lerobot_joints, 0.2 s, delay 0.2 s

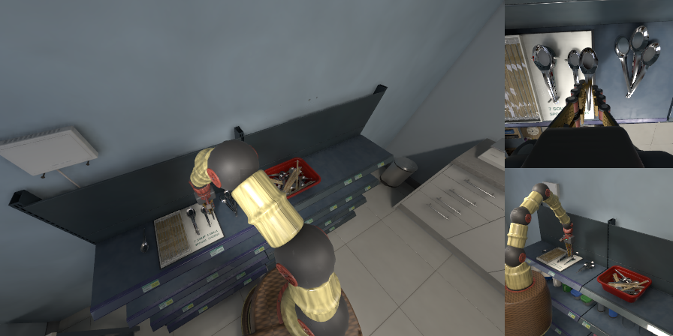R joints -32 28 27 89 -1 34 16, 543 317 99, 2 1 -100, 28 -96 0, 12. Torso joints 447. Base. Camera 56 182 956, 65 -14 -75, -20 -98 0
{"j1.pos": -31.8, "j2.pos": 28.3, "j3.pos": 26.5, "j4.pos": 89.2, "j5.pos": -0.7, "j6.pos": 34.2, "j7.pos": 16.1, "grip.pos": 9, "t1.pos": 447.3, "forward.pos": 0.0, "left.pos": 0.0, "turn_left.pos": 0.0}

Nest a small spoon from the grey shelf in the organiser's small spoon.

{"j1.pos": -32.1, "j2.pos": 30.3, "j3.pos": 27.1, "j4.pos": 88.0, "j5.pos": -0.2, "j6.pos": 32.6, "j7.pos": 14.5, "grip.pos": 6, "t1.pos": 447.3, "forward.pos": 0.0, "left.pos": -0.2, "turn_left.pos": 0.0}
